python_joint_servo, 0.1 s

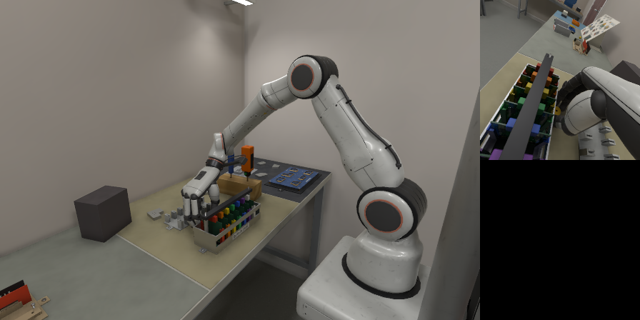R joints 3 32 97 21 80 -132, 567 125 23, -17 6 -98, 7 100 5, 19, tips 21 44 177, 34 86 178, 9 83 178, -14 57 94, -30 55 85. Torso joints 432. Base. Camera -31 611 494, 64 -71 -30, -74 -67 -1
arm.servo_j([0.045, 0.561, 1.698, 0.372, 1.394, -2.304])
arm.gripper.move(0.019)
arm.move_thumb(0.021, 0.044, 0.177)
arm.move_index(0.034, 0.086, 0.178)
arm.move_middle(0.009, 0.083, 0.178)
arm.move_ring(-0.014, 0.057, 0.094)
arm.move_little(-0.030, 0.055, 0.085)
torso.move(0.432)
base.move(0.000, 0.000, 0.000)

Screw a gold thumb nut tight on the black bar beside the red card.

arm.servo_j([0.045, 0.563, 1.699, 0.369, 1.391, -2.302])
arm.gripper.move(0.002)
arm.move_thumb(0.022, 0.051, 0.175)
arm.move_index(0.033, 0.082, 0.178)
arm.move_middle(0.009, 0.082, 0.177)
arm.move_ring(-0.014, 0.057, 0.092)
arm.move_little(-0.030, 0.055, 0.083)
